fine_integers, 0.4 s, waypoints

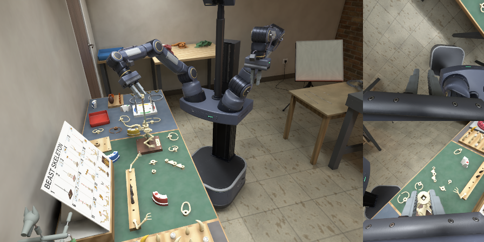R 595 -111 336, -7 67 -74, 99 10 0, 25. L 279 369 391, 0 0 -100, -1 -100 0, 18. Base. Camera 1381 760 849, -68 -53 -51, -59 80 -5
59547,-11085,33601,-16885,-18664,-6504,2474,27892,36936,39147,-31398,191,-33,1766,0,0,0

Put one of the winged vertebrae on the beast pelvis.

59548,-11148,22113,-16926,-18677,-6500,5,27901,36932,39142,-31385,191,-36,1766,6,-6,3
